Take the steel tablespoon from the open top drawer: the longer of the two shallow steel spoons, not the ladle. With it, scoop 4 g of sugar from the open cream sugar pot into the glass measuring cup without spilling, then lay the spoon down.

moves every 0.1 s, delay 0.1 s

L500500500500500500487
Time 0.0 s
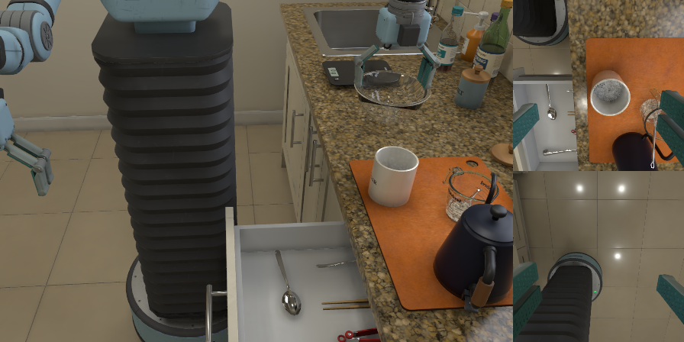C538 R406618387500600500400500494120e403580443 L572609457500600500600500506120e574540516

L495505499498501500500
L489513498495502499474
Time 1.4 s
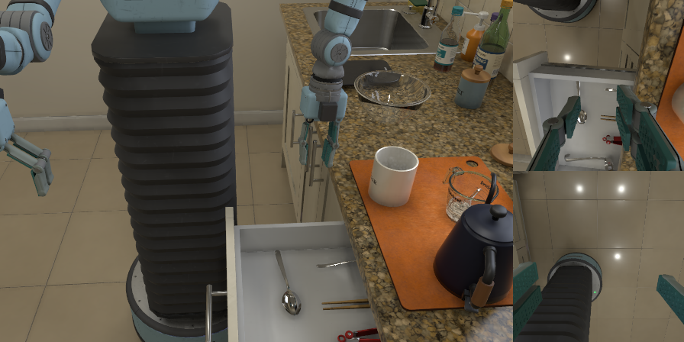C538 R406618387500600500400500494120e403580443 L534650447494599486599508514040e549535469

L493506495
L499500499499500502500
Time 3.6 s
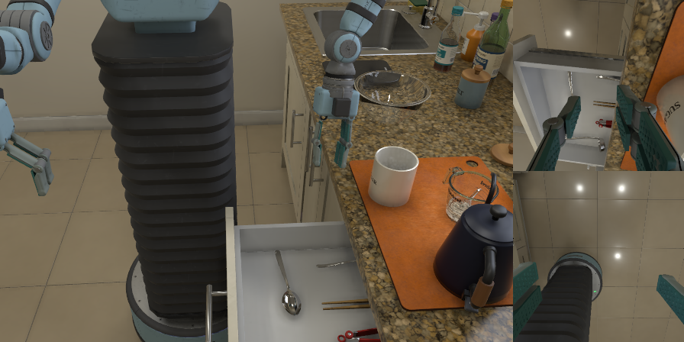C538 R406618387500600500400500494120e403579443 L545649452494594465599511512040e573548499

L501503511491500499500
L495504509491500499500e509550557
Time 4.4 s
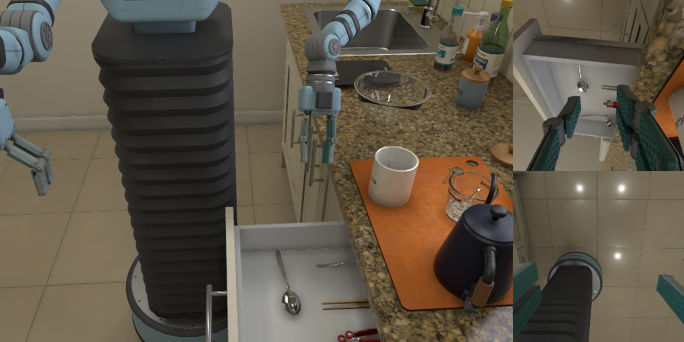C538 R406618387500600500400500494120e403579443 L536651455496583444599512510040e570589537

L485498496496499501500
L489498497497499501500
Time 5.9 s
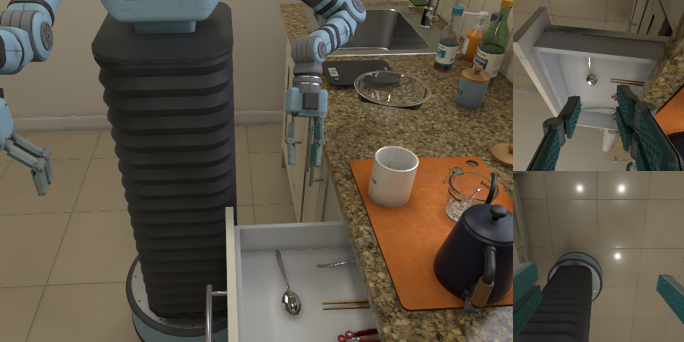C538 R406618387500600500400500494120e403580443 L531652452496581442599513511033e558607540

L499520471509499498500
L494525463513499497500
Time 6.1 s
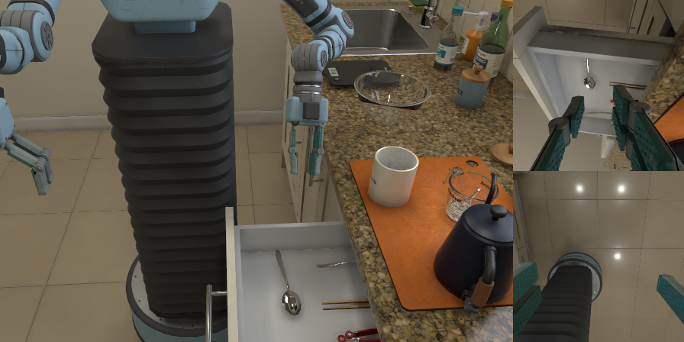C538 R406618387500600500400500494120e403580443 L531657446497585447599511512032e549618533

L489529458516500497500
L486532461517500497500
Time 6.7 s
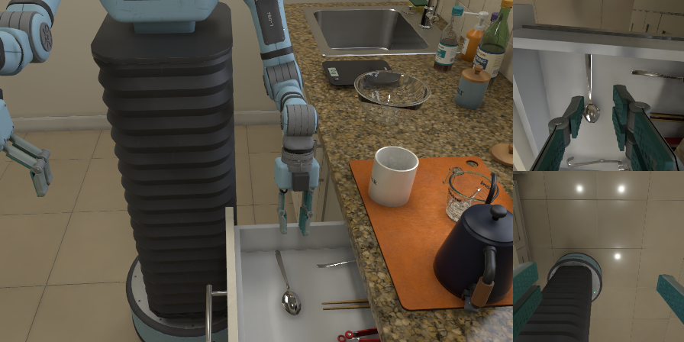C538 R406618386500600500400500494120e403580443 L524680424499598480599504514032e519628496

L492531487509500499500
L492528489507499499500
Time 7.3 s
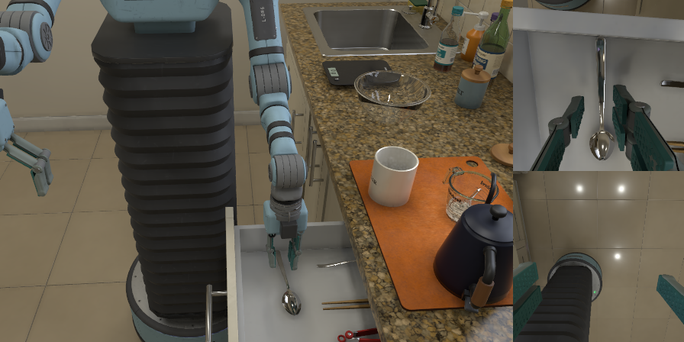C538 R406618386500600500400500494120e403580443 L520695418500600495599501514032e512620478

hold
L500500501
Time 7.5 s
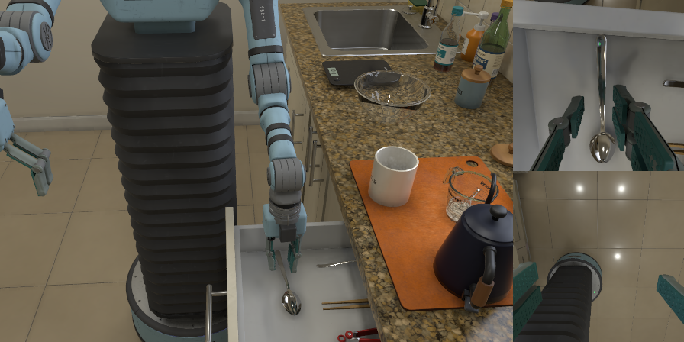C538 R406618386500600500400500494120e403580443 L520696418500600495599500514032e512620478

hold
L501501501
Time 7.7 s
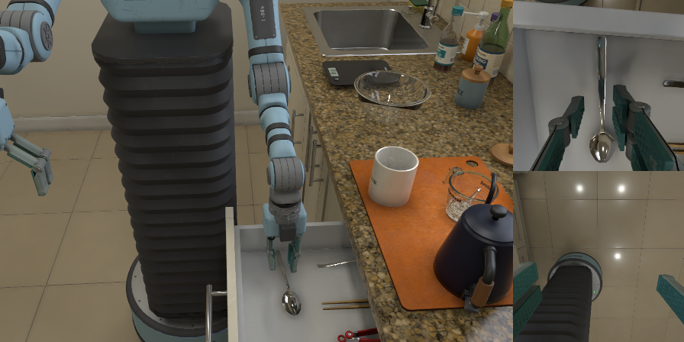C538 R406618387500600500400500494120e403580443 L520696418501600494599500514032e512620478

L502506501
L503512502500499500496
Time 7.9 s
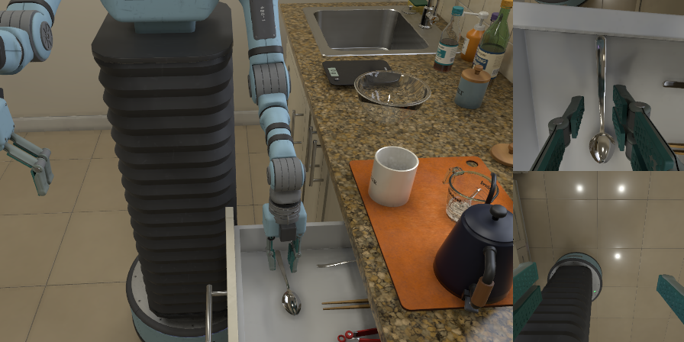C538 R406618387500600500400500494120e403580443 L520697418501600494599500514032e512620478

L503513502
L502511501500500500492
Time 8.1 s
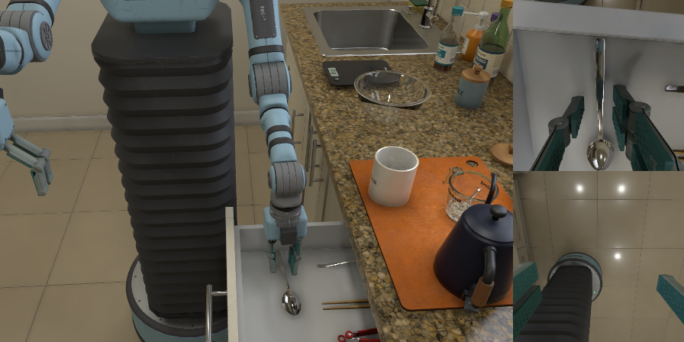C538 R406618386500600500400500494120e403580443 L521700419500600495599500515029e513619477

L500509500
L500508500
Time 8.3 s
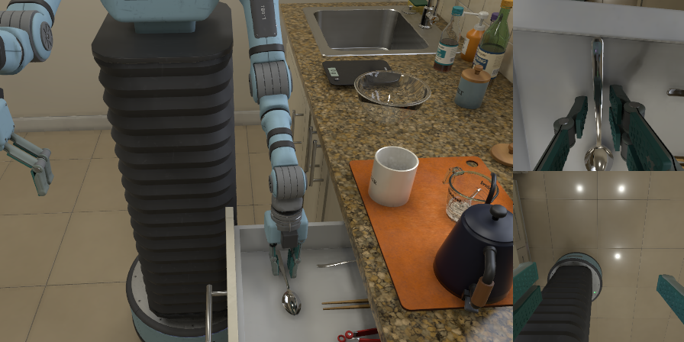C538 R406618386500600500400500494120e403580443 L521702419500600495599500515024e513617475

L500504500
hold
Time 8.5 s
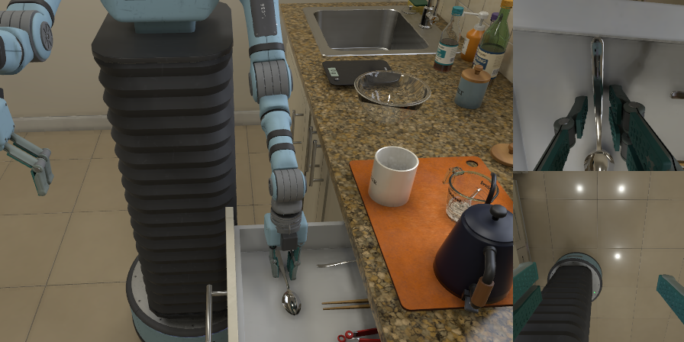C538 R406618387500600500400500494120e403580443 L521703419501600495599500515024e513617474

L500502500500500500476
hold
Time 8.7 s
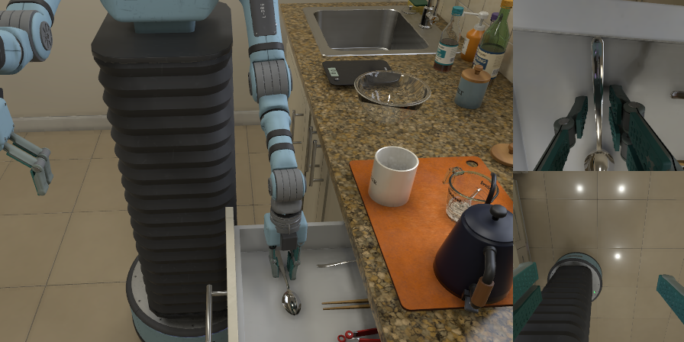C538 R406618387500600500400500494120e403580443 L521703419501600495599500515017e513616474

hold
hold
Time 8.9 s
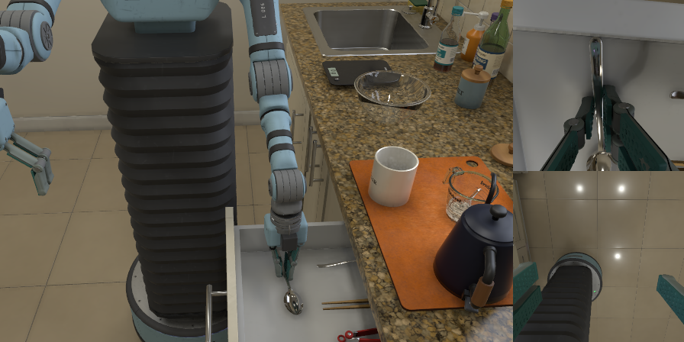C538 R406618387500600500400500494120e403580443 L521703419501600495599500515009e513616474

hold
hold
L500497500
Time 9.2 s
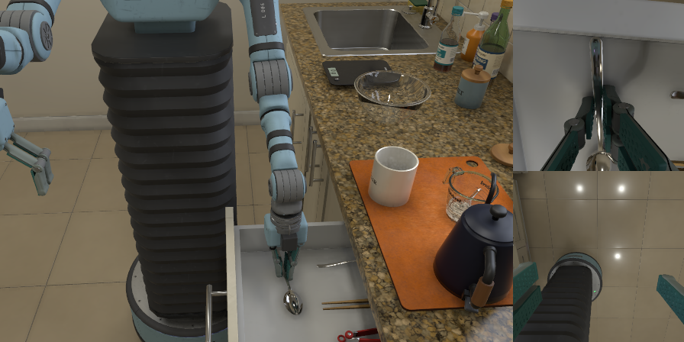C538 R406618387500600500400500494120e403580443 L521703419501600495599500515009e513616474

L500492500
L500485500
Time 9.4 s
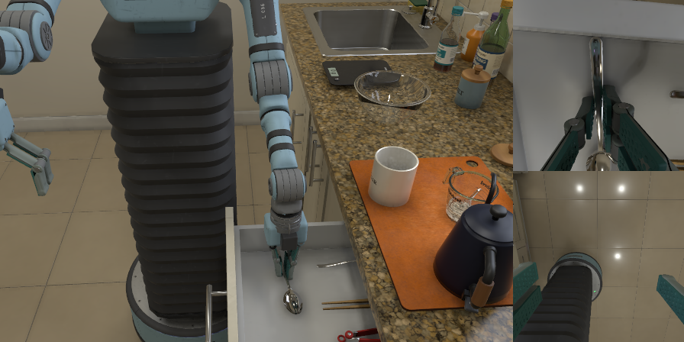C538 R406618386500600500400500494120e403580443 L521702419501600495599500515009e513618475

L500479501
L500471501
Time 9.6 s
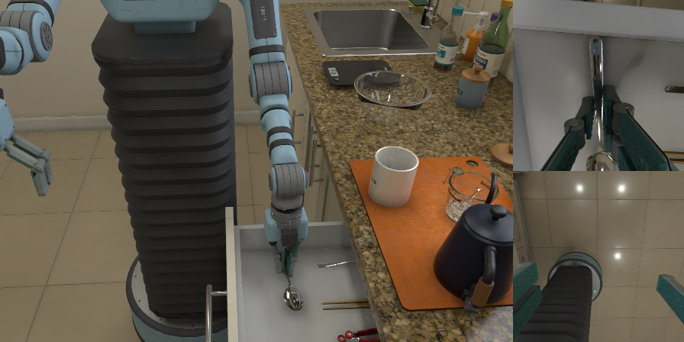C538 R406618386500600500400500494120e403579443 L521697419501600494599500515009e513620479

L501465500501501499500
L508457495504508495500
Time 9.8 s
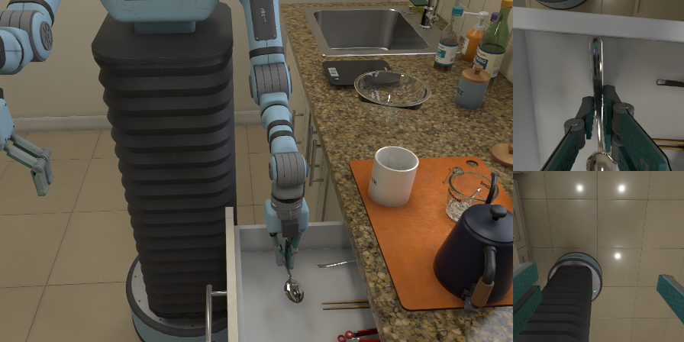C538 R406618387500600500400500494120e403579443 L521690419501600494599500514009e513622481

L517449490507515490500
L524449491510519487500
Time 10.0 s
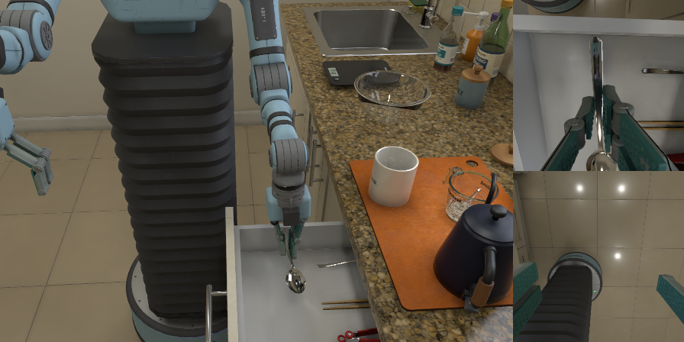C538 R406618387500600500400500494120e403579443 L524679417508600497600493503009e513620478

L528454496511519485500
L531457501512519483500
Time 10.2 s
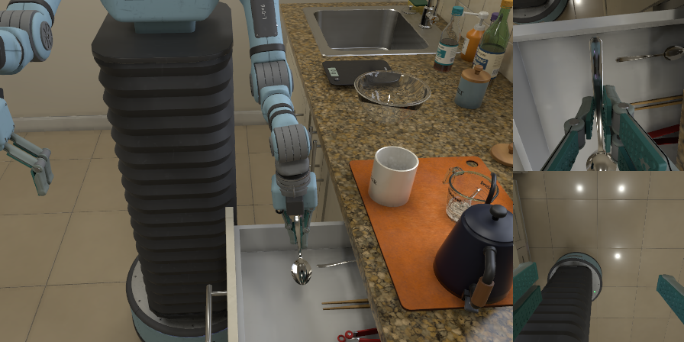C538 R406618386500600500400500494120e403579443 L530669416517598503598483488009e513616474

L532461506513519482500
L533465510513518482500
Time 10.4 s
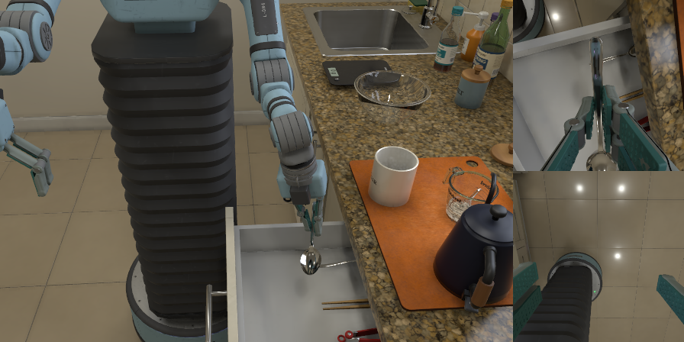C538 R406618386500600500400500494120e403579443 L537661417530595508592473472009e513614472

L534467511513518482500
L533470513514518483500
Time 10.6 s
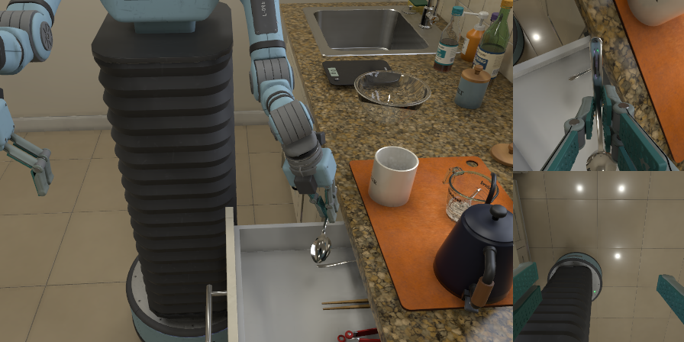C538 R406618387500600500400500494120e403580443 L544654419543590510584465458009e513614471

L533472515514518483500
L534474516513519484500
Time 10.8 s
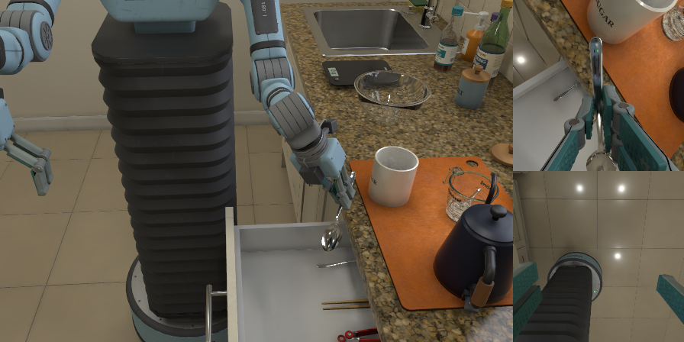C538 R406618386500600500400500494120e403579443 L551648422554583512573461443009e514615473

L534475516512520485500
L536470517513520485500
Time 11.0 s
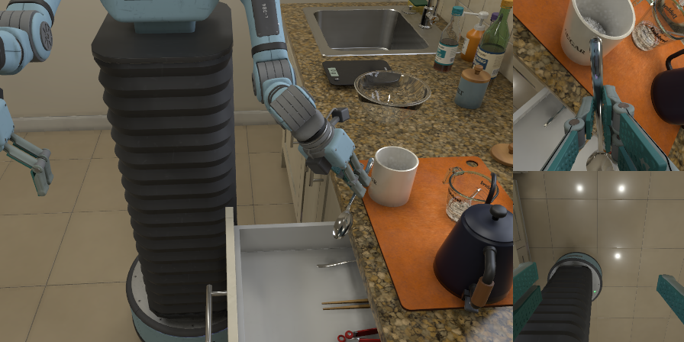C538 R406618386500600500400500494120e403579443 L558642425564576509559459430009e516618476

L537466516513519485500
L536460516513519486500
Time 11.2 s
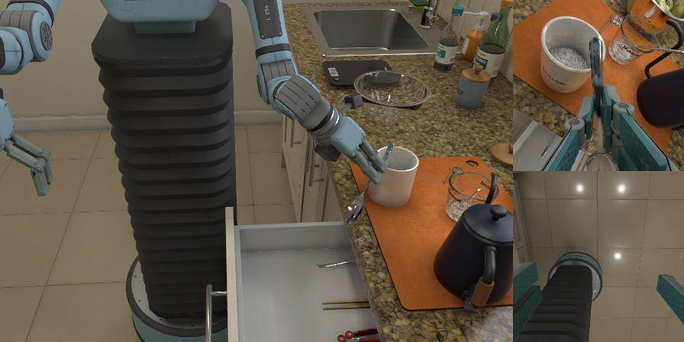C538 R406618387500600500400500494120e403579443 L566635428572569506543461419009e519620480

L535455517514519486500
L532456519516517486500
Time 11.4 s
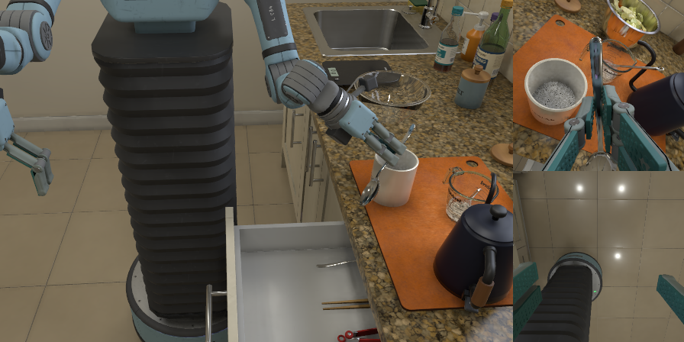C538 R406618387500600500400500494120e403579443 L573626432579561500527466410009e525620484

L530461521518516487500
L525472522518514489500
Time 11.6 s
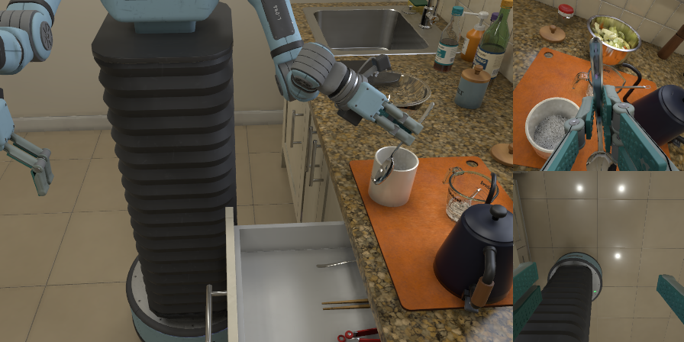C538 R406618386500600500400500494120e403579443 L580617436584554497512476404009e532620488

L520484522518511490500
L515494519516509493500
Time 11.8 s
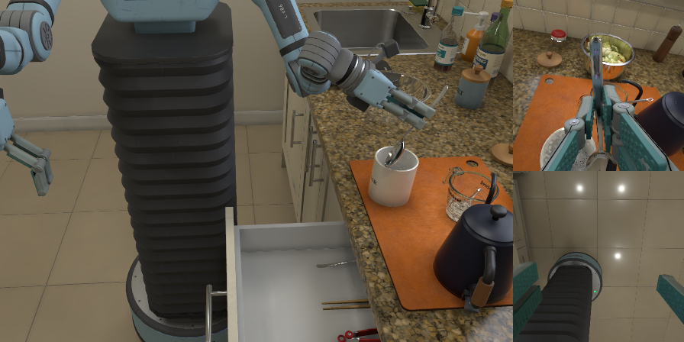C538 R406618387500600500400500494120e403579443 L584614441588548496502488401009e537620493

L511500515513506495500
L506501508508503497500
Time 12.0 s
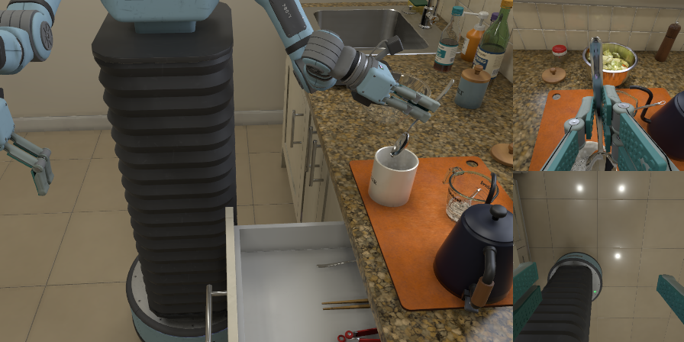C538 R406618387500600500400500494120e403579443 L587614444589545496496498400009e540620497

hold
hold
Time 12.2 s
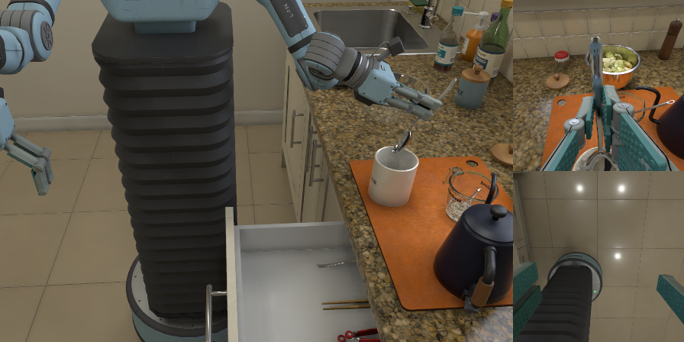C538 R406618387500600500400500494120e403580443 L587614445590544496496501400009e541620498

hold
L500514502501497501500
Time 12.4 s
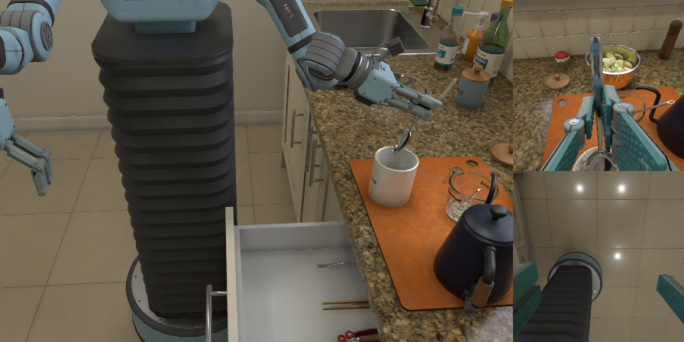C538 R406618386500600500400500494120e403580443 L587614445590544497496501400009e540620497

L500529503502494501500
L499536502502494499500
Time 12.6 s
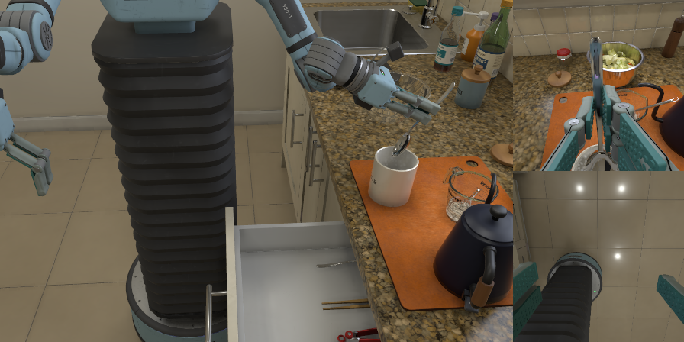C538 R406618387500600500400500494120e403580443 L587620445589545502500503400009e538621498

L497537501501495498500
L495536501
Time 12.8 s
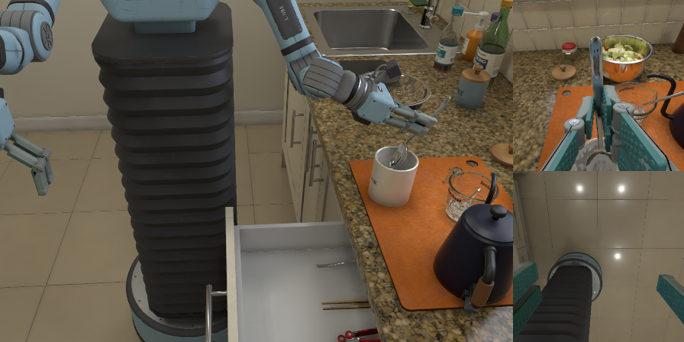C538 R406618387500600500400500494120e403580443 L587628445590543506505504400009e534624498

L494535501500499498500
L494528501500500497500
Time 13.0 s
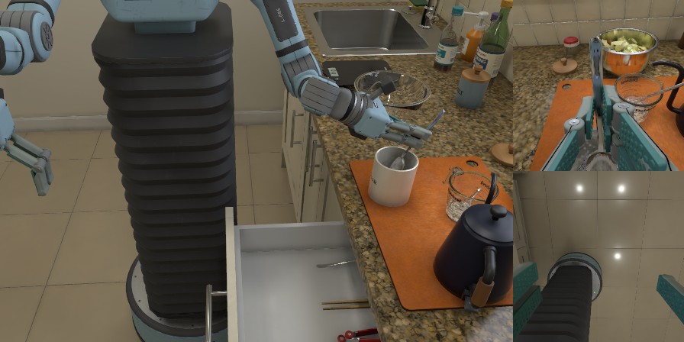C538 R406618386500600500400500494120e403580443 L586635445591542507506504400009e530626500

L495518500500501497500
L496510500
